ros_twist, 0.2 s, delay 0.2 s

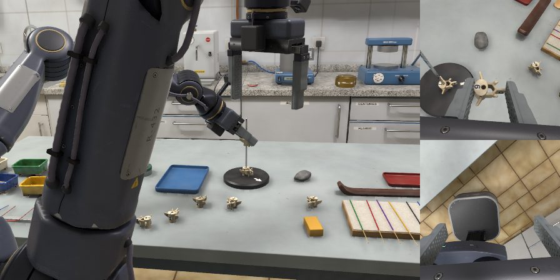R 443 -184 365, 0 0 -100, 0 -100 0, 110. L 716 60 172, 66 -30 -68, -41 -91 0, 39. Camera -86 -553 506, 69 65 -32, 68 -74 -3

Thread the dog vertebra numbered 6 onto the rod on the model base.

right_twist: {linear: {x: 0.000, y: 0.000, z: 0.000}, angular: {x: 0.00, y: 0.00, z: 0.00}}
right_gripper: {position: 0.110}
left_twist: {linear: {x: 0.086, y: 0.123, z: 0.099}, angular: {x: 0.03, y: 0.00, z: 0.58}}
left_gripper: {position: 0.029}
